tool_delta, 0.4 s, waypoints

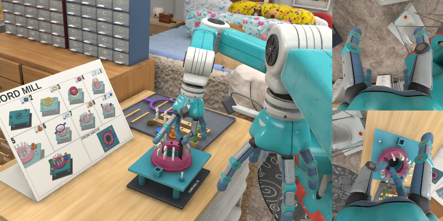R 69 483 810, -13 99 -12, -53 3 85, 7, tips 0 -9 123, 84 0 118, 0 11 123, -75 0 122. L 178 335 439, 0 100 0, -9 0 100, 126, tips 0 73 123, 73 0 123, 0 -73 123, -73 0 123. Base. Camera 1380, 2 44 90, 100 -5 0

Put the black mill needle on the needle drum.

R496500517501500500493t500510494i500500500m500483490r500500500 B500500500
